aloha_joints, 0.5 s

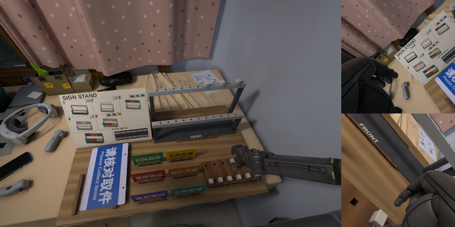R joints 35 68 -90 99 -4 -37 89, 400 -363 106, 0 -11 -99, 100 0 0, 19, tips 13 18 104, 13 61 105, 5 37 62, -8 34 55, -18 33 50. L joints 72 135 -45 141 114 -63 16, 266 384 582, 0 0 -100, -100 0 0, 81, tips 13 10 103, 18 -89 104, 3 -90 105, -11 -90 102, -24 -88 86. Torso joints 915. Base. Head -8 50. Camera 128 -11 821, 64 -9 -77, -14 -99 0
[1.256, 2.350, -0.783, 2.460, 1.985, -1.104, 0.273, 1.00, 0.013, 0.010, 0.103, 0.018, -0.089, 0.104, 0.003, -0.090, 0.105, -0.011, -0.090, 0.102, -0.024, -0.088, 0.086, 0.606, 1.185, -1.565, 1.737, -0.061, -0.641, 1.559, 0.23, 0.013, 0.018, 0.104, 0.013, 0.061, 0.105, 0.005, 0.037, 0.062, -0.008, 0.034, 0.055, -0.018, 0.033, 0.050, 0.915, 0.000, 0.000, 0.000, -0.141, 0.873]

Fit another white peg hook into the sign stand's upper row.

[1.256, 2.350, -0.783, 2.460, 1.984, -1.104, 0.273, 1.00, 0.013, 0.010, 0.103, 0.018, -0.089, 0.104, 0.003, -0.090, 0.105, -0.011, -0.090, 0.102, -0.024, -0.088, 0.086, 0.577, 1.140, -1.555, 1.671, -0.099, -0.624, 1.589, 0.16, 0.013, 0.023, 0.103, 0.013, 0.056, 0.105, 0.005, 0.037, 0.063, -0.008, 0.034, 0.056, -0.018, 0.033, 0.049, 0.915, 0.000, 0.000, 0.000, -0.140, 0.873]
